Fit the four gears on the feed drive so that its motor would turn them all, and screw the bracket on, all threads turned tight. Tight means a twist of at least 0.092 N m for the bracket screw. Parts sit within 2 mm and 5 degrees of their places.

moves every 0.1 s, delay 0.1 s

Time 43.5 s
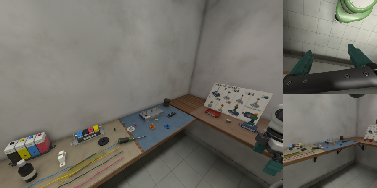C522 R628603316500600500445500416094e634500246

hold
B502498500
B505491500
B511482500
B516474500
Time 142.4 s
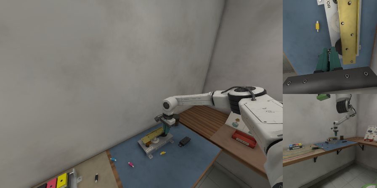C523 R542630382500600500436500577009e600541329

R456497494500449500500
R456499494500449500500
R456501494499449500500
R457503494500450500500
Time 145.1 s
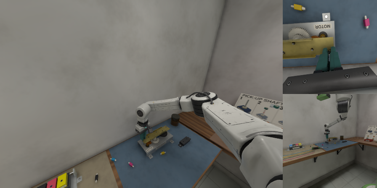C523 R503641377500600500424500435009e570551341

R500501500501500500500
hold
hold
R500501500500515500500
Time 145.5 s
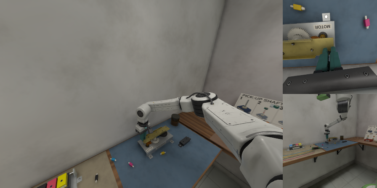C523 R503641377500600500424500435009e570551341

R500501500500531500500
R500501500500545500500
R500501500500553500500
R500501500500557500500
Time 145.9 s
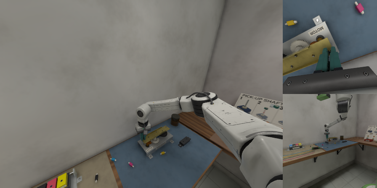C523 R503641377500600500403500477009e570551341

R500501500500558500500
R500501500500559500500e500502500
R500501500500559500500
R500501500500559500500
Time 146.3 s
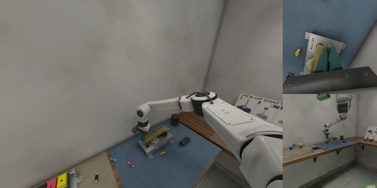C523 R502641377500600500417500556009e570550341

R500500500500558500500
R500500500500558500500
R500500500500558500500
R500500500500558500500
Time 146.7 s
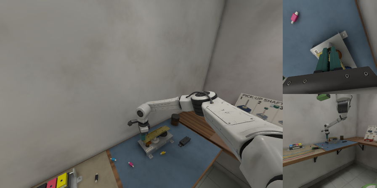C523 R502641377500600500497500600009e570550341

R500500500500558500500
R500500500500558500500e499502500
R500500500500558500500
R500500500500558500500
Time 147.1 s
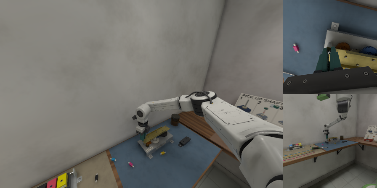C523 R502641377500600500572500569009e570550341

R500500500500558500500
R500500500500558500500
R500500500500558500500
R500500500500558500500
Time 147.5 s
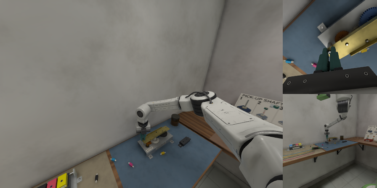C523 R502641377500600500600500504009e570550342

R500500500500558500500
R500500500500558500500
R500500500500558500500
R500500500500558500500
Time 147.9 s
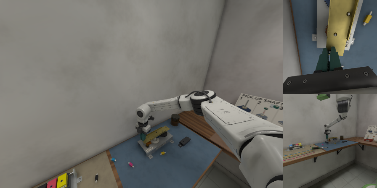C523 R503642377500600500570500428009e569549342

R500500500500556500500
R500500500501549500500
R500500500501539500500
R500500500500523500500
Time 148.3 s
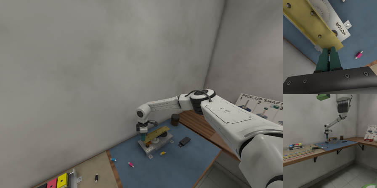C523 R503642377500600500502500400009e569548342

R500500500500509500500
hold
hold
R500500500500500500510
R500500500500500500508
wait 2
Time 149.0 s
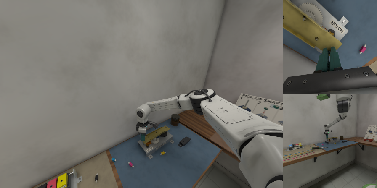C523 R503642377500600500488500401009e569548342

hold
hold
R500500500500497500500
R500499500500485500500e503505499
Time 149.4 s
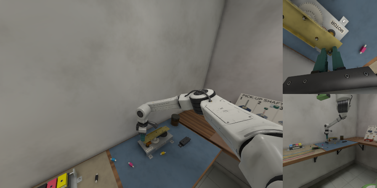C523 R503642377500600500489500401017e569548342

R500499500500471500500
R500500500500457500500
R500499500500447500500
R500499500500443500500
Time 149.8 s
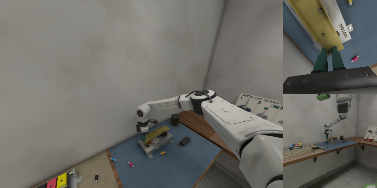C523 R503641377500600500535500406017e569549342

R500499500500442500500
R500500500500442500500
R500500500500442500500
R500499500500442500500
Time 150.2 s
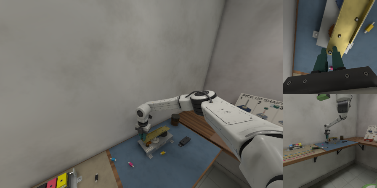C523 R503641377500600500593500463017e569549342

R500499500500442500500
R500500499500442500500
R500500499500443500500
R500500500500443500500
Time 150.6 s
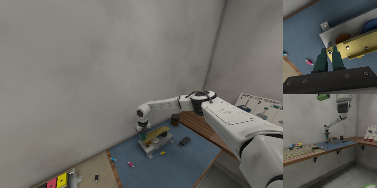C523 R502641377500600500585500553017e570550342

R500499500500442500500
R500500500500442500500
R500500500500442500500
R500500500500442500500
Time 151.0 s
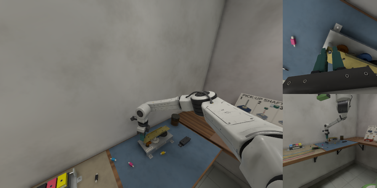C523 R502641377500600500528500596017e570550341

R500499500500442500500
R500499500500442500500
R500500500500442500500
R500500500500442500500
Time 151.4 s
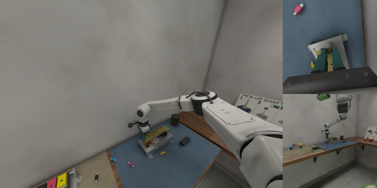C523 R502641377500600501447500585017e570550341

R500500500500442500500
R501499500500442500500
R501500500500442500500
R500500500500442499500
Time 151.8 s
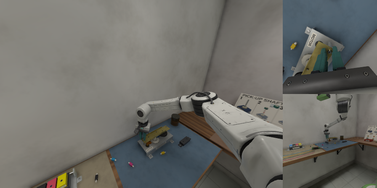C523 R503641377499600500402499518017e570550341

R500500499500444499500
R500499499500451500500
R500499500500461500500
R500500500500477500500
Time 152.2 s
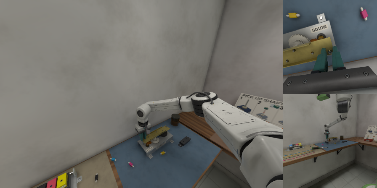C523 R503641377500600500416500446017e570551341

R500500500
hold
R500499500500500500500
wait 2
R500500500500500500483
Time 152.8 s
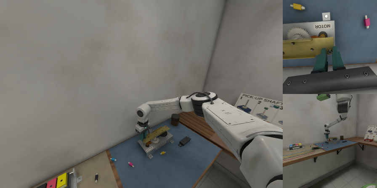C523 R503641377500600500424500435017e570551341

hold
hold
hold
hold
hold
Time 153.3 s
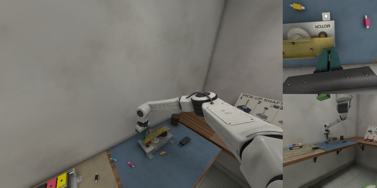C523 R502641377500600500424500435009e570551341

R500500500500508500500
R500500500500522500500
R500500500500537500500
R500500500500549500500
